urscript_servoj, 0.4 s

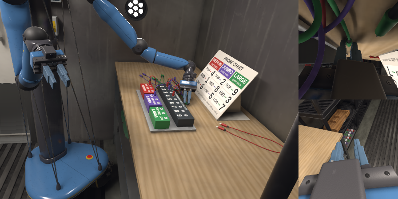R joints 17 0 143 0 -75 0, 523 -353 309, 89 -28 -37, -30 -95 0, 27. L joints 31 39 42 46 -85 82, 641 369 18, 34 -62 -70, 88 48 0, 13. Torso joints 676. Base. Camera 1058 -730 581, -46 77 -44, 83 56 10
servoj([0.2972, 0.0011, 2.5012, -0.0054, -1.3060, -0.0007]) # right
rq_move(182) # right
servoj([0.5428, 0.6844, 0.7248, 0.7960, -1.4843, 1.4270]) # left
rq_move(219) # left
set_torso([0.676])
set_base([0.000, 0.000, 0.0000])

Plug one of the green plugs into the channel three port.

servoj([0.2940, 0.0021, 2.5005, -0.0092, -1.3067, 0.0010]) # right
servoj([0.5700, 0.7229, 0.6036, 0.8795, -1.4623, 1.3400]) # left
rq_move(251) # left
set_base([0.000, 0.000, 0.0002])
